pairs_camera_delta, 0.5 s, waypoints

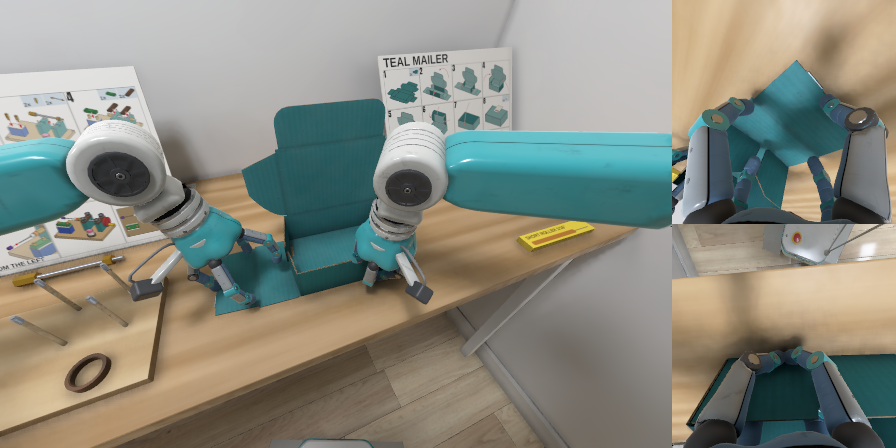R 65 82 404, -5 65 76, -87 -40 28, 1, tips 0 -7 123, 8 0 123, 0 7 123, -7 0 122. L -143 75 386, 30 63 71, -90 43 1, 93, tips 0 57 123, 50 0 123, 0 -50 123, -50 0 123. Base. Head 1 43. Camera 1169, 0 -73 -68

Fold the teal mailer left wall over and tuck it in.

R: position x=+1 y=+10 z=+9 rotation rx=-0.5 ry=+0.2 rz=-0.1 grip=-1 thumb thumb_x=+0 thumb_y=+12 thumb_z=-7 index index_x=-16 index_y=+0 index_z=-10 middle middle_x=+0 middle_y=-17 middle_z=-10 ring ring_x=+17 ring_y=+0 ring_z=-10 | L: position x=+9 y=-14 z=-9 rotation rx=+0.5 ry=+1.0 rz=-1.1 grip=-16 thumb thumb_x=+0 thumb_y=-25 thumb_z=-2 index index_x=+0 index_y=+0 index_z=+0 middle middle_x=+0 middle_y=+0 middle_z=+0 ring ring_x=+0 ring_y=+0 ring_z=+0 | base forward=+0 left=+0 turn_left=+0.0 | head pan=-0.1 tilt=+0.0
